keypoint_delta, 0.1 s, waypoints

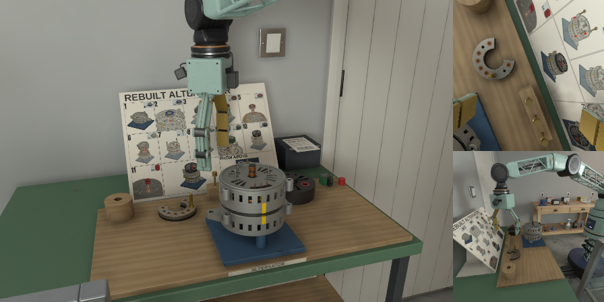R -36 336 852, 0 100 0, 25 0 97, 156. Camera 470, -1 36 93, 100 2 0

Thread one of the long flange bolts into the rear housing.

R499508500508500540491500462
